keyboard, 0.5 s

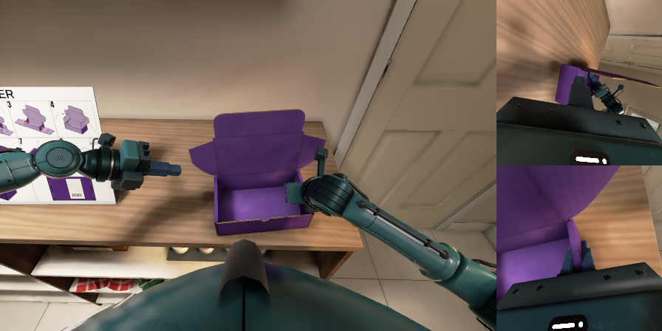R 137 497 363, -6 78 63, 100 0 10, 9. L -172 395 344, 74 55 37, 58 -81 6, 0. Base. Head -1 48. Camera 525, 0 74 67, 100 0 0

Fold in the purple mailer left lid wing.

R> x9 L> d24 w60 k4 e4 l17
